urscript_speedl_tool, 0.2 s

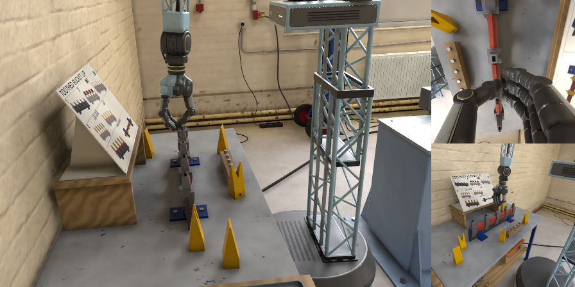R -157 433 1284, -7 100 -2, -100 -7 -2, 4, tips 0 -13 176, 30 8 178, 0 14 179, -30 8 178. Camera 660, -2 37 93, 100 4 0

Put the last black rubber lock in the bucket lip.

speedl(in_tool([0.129, -0.068, -0.016, -0.05, -0.05, -0.31]), a=5)
rq_move(255)
set_thumb([0.000, 0.000, 0.000])
set_index([0.000, 0.000, 0.000])
set_middle([0.000, 0.000, 0.000])
set_ring([0.000, 0.000, 0.000])
